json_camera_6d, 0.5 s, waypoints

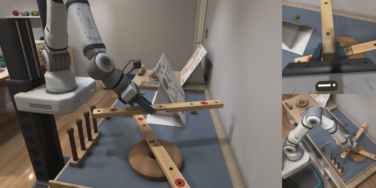R 31 47 652, 71 59 38, 16 39 -91, 35. Base. Camera 480, -1 -92 -39
{"arm": {"position": [0.031, 0.047, 0.652], "rotation": [0.686, -0.705, -0.182, 0.158, 0.388, -0.908], "gripper": 0.035}, "base": [0.000, 0.000, 0.000]}

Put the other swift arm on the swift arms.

{"arm": {"position": [0.011, 0.103, 0.631], "rotation": [0.657, -0.749, -0.087, 0.304, 0.369, -0.878], "gripper": 0.024}, "base": [0.000, 0.000, 0.000]}
